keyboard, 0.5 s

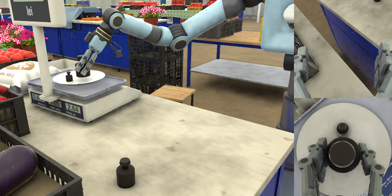R -264 258 1039, -60 79 -14, -24 -1 97, 52. L 423 203 448, -85 47 -25, -17 20 96, 104. Camera 1262, -1 35 94, 100 3 0

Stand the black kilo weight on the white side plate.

R> f6 w1 x9
